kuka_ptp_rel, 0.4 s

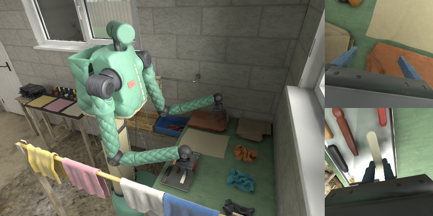R joints -3 4 -13 112 3 -107 -77, 553 -152 859, 0 0 -100, 100 2 0, 21. L joints 7 12 21 98 33 -99 -101, 684 470 913, 26 -33 -91, -97 -9 -25, 110. Torso joints 945. Base. Camera 836 -1029 1974, -37 77 -53, 92 40 -6

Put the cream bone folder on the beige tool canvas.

R: PTP_REL {A1 1.13, A2 -2.38, A3 -2.56, A4 -1.06, A5 -2.31, A6 -0.57, A7 1.86}
R: GRIP(18.7)
L: PTP_REL {A1 -0.01, A2 -0.01, A3 -0.01, A4 0.05, A5 -0.01, A6 -0.02, A7 0.02}
